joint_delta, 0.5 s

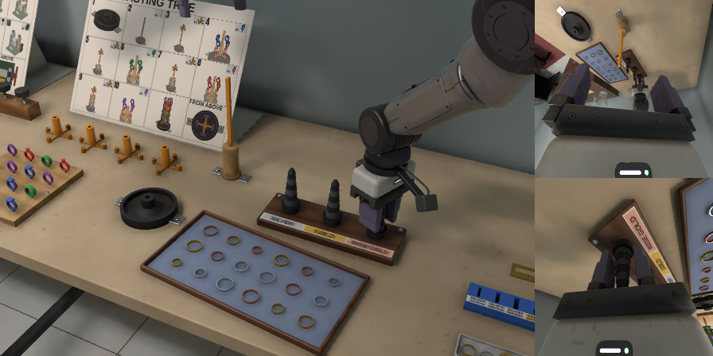R joints -23 47 -42 94 19 -47 -13, 113 -350 58, 0 -1 -100, -85 52 0, 31. L joints 23 20 -62 118 46 -102 117, 279 13 319, -20 -18 -96, 67 -74 0, 94. Torso joints 728. Base. Camera -669 -430 670, 77 27 -57, 34 -94 0

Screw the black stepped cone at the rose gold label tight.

R641566273499484538069500 L500500500500501500500500 B500500500
